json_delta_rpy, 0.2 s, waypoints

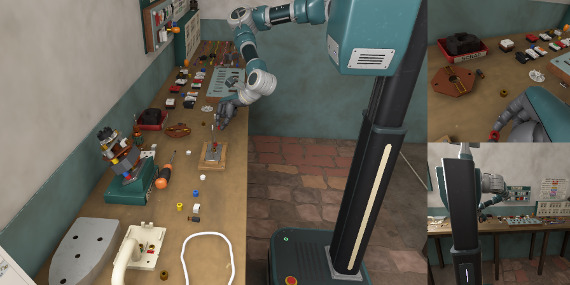R 428 -45 849, 31 22 -93, 56 -83 -1, 3, tips 15 34 124, 16 60 125, 7 44 64, -10 42 57, -22 41 52. Base. Camera 352 962 1375, 8 -86 -51, -100 -10 0

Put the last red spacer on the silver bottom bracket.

{"arm": {"position": {"x": -22.8, "y": 30.6, "z": 31.3}, "rotation": {"roll": 0.0, "pitch": 0.1, "yaw": 2.8}, "grip": 0.00, "thumb": {"thumb_x": -0.2, "thumb_y": 2.5, "thumb_z": -0.4}, "index": {"index_x": 0.3, "index_y": -2.9, "index_z": -0.6}, "middle": {"middle_x": 0.0, "middle_y": -1.0, "middle_z": 3.0}, "ring": {"ring_x": -0.1, "ring_y": 0.1, "ring_z": 2.0}, "little": {"little_x": 0.7, "little_y": -0.5, "little_z": 2.0}}}
